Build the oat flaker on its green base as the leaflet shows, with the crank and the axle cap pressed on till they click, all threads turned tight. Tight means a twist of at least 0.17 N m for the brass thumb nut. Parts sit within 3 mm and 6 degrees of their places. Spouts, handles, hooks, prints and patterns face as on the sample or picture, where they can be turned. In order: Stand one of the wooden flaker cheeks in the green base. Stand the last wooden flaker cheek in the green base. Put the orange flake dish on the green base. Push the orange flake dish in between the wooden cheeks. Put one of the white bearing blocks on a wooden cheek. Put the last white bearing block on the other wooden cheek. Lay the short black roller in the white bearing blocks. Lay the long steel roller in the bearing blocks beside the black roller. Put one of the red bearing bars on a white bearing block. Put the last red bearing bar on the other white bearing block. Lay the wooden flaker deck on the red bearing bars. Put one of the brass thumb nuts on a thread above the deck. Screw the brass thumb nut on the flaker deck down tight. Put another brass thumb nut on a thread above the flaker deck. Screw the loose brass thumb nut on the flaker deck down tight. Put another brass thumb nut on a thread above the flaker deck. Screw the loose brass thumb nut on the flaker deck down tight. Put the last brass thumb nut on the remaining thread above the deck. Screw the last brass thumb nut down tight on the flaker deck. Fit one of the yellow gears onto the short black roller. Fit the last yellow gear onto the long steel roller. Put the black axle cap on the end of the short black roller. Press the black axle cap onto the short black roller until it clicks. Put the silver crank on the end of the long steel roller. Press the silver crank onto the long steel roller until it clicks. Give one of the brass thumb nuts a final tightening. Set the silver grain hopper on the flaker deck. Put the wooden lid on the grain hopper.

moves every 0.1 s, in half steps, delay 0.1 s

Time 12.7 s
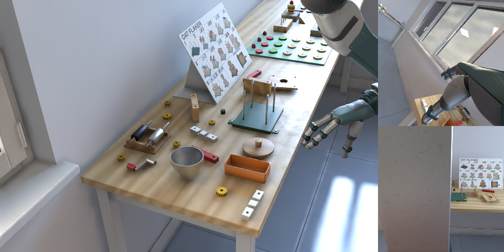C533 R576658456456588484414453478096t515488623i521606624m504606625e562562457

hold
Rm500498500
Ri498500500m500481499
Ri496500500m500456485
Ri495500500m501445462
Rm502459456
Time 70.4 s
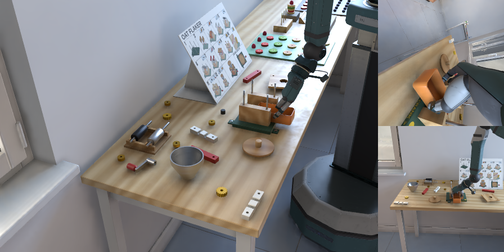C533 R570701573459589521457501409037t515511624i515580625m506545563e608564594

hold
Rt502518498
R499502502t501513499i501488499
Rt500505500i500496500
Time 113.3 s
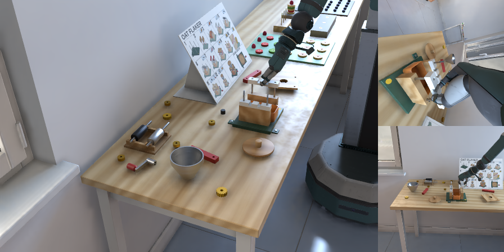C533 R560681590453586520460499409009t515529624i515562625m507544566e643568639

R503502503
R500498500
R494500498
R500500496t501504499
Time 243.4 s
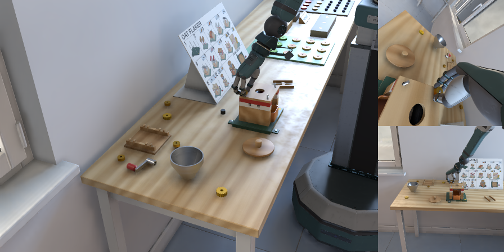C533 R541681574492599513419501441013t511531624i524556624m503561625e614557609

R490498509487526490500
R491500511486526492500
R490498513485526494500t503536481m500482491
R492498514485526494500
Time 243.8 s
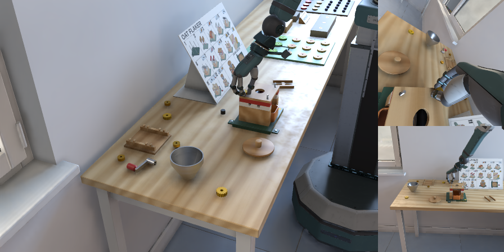C533 R540681574500600504410501456009t521534623i523555624m505562625e613558609

R491498516483528493500t501535482
R494498519483528493500t495527485i497480489m500483493
R500498520484526496500t494522488i497478489
R505500519484526496500i498478489
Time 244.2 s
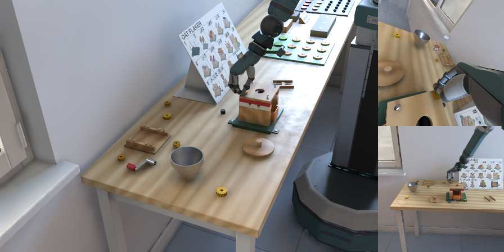C533 R538681574503600491404501474000t528552617i521553623m505556624e613558610

R510500517483524495500i499477488m500487494
R511502515483524495500t493515491i499476488m500488495
R511502515484524496500t493515491i499475487
R513502514491516496500t493516491i499474487m501489495
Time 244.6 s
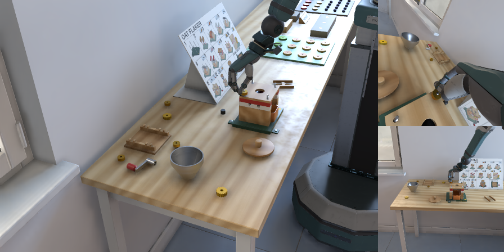C533 R538680575502598478400500491000t529555616i520554624m503552623e612557611

R512502512496506498500i499473486m502489494
Rt492516490m502490495
Rt492516490
Rt491509494i499477490m500492496
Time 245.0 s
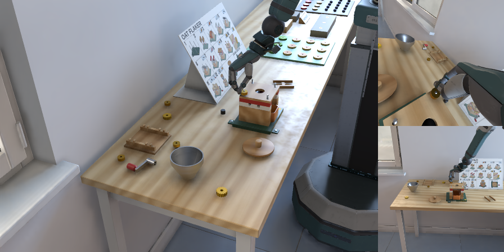C533 R538680576501597475400500496000t529556616i520555625m505550623e612557612

R504498500500500500500t491503498i499482494m500495498 B500500500
Rt490496501i499487497m500497499
R504498500t490490503i501493499m499500500
Rt491485504i503499500m500503501
hold
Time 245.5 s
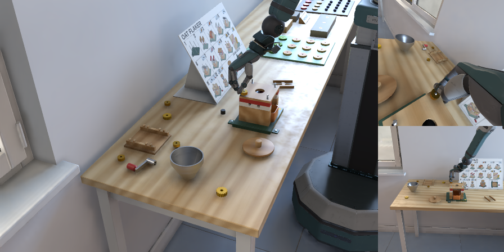C533 R537680576501597474400500496000t526551617i517554626m504550624e612557612

R506500500t492498501i501491497m500499499
R506494502t494509497i500484493m500494497
R506486502t495507498i500485494m500495497
R504480502t496503500i502489496m500497499
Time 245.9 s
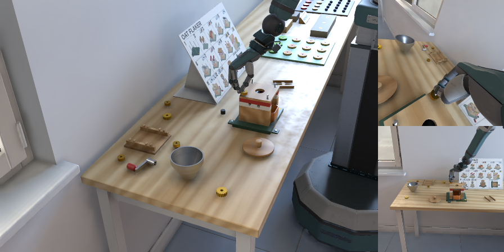C533 R538679576501597474400500496000t522548618i518555626m504551624e613557612

R504482500t495499501i503492497m500499499
Rt495498502i503493498m500502501
R500496500t494497503i501493497
Rt494493504i502496499m500502502
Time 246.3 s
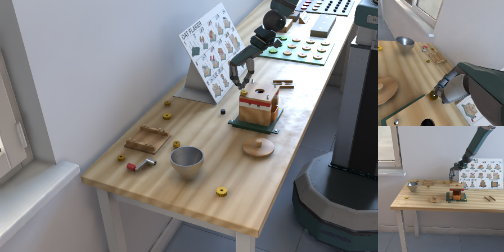C533 R538676576501597475400500496000t521546620i520554626m504549623e614554613

Rt494495503i501496499
R500500500t497488502i500508500m500513501
Rt499485501i500512499m500515500
Ri500516500m500515500
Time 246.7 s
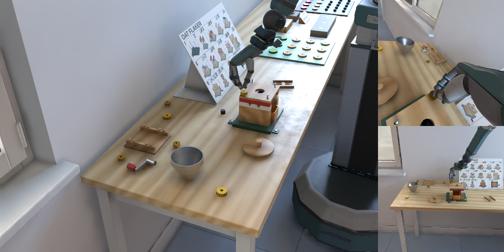C533 R538676576501597475400500496000t515538624i521553626m504553625e614554613

Rt500492500
hold
hold
Rm500501500
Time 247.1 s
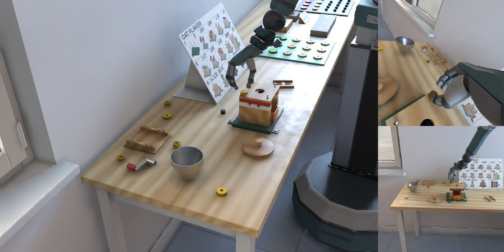C533 R538676576501597475400500496028t515525624i521569626m504568625e614554613

hold
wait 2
R501502498509486504500
R502502494520472509500
R503502493526464511500
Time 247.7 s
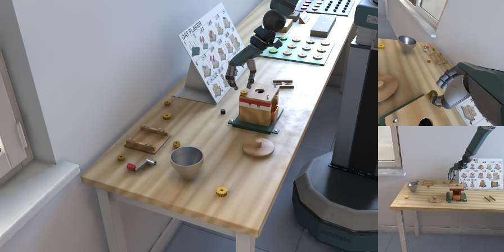C533 R538676576501598480401499489029t515525624i521569626m504569625e614554613

R505502493526462511500
R505502493526462511500
R505502493526462511500
R507504494526464511500
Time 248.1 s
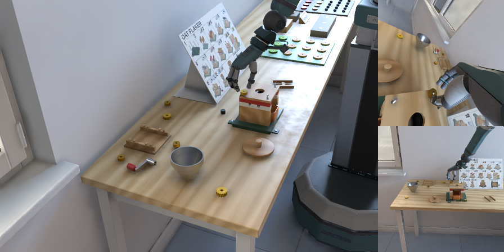C533 R539676576496600499408496461029t515525624i521569626m504569625e615554611

R507504494526464511500
R507504494526462511500
R505504493526464511500
R504508495519470510500
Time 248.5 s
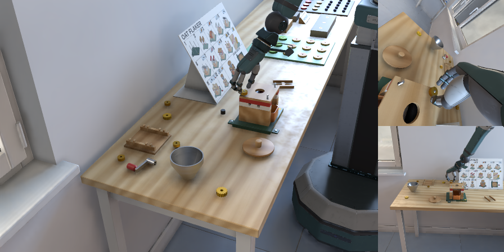C533 R540677575486598516423499436029t515525624i521569626m504569625e615555610

R504514495514478508500
R503518497509486504500
R501518498
R500512500
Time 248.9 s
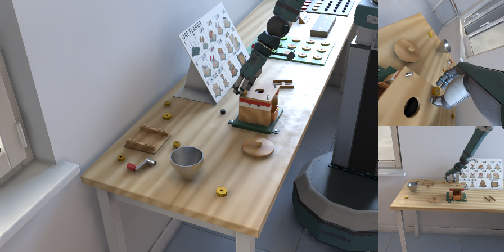C533 R540680575478595522433502426029t515525624i521569626m504569625e615556608

hold
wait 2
Rt500505500i500494500m500495500
hold
Rt500505500i500494500m500495500
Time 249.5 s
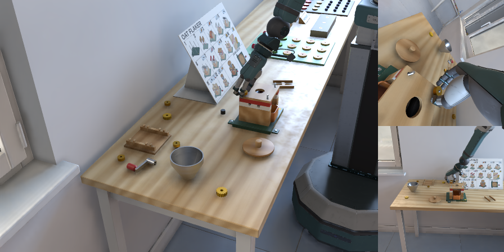C533 R540681575478595523433502426025t515526624i521566626m504567625e614557608

Rt500505500i500496500m500495500
Rt501505500i500499499m500495500
Rt501501500m500495500
Rt501509498i499492498m500498499
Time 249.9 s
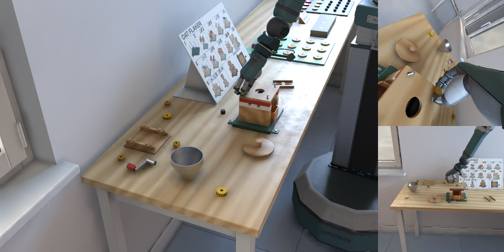C533 R540681575478595522433502426019t514529625i522564626m504561626e614557608

Rt503524492i499482495m501494497
Rt505538482i498474489m501489494
Rt506541479i498472487m501487494
Rm500486494
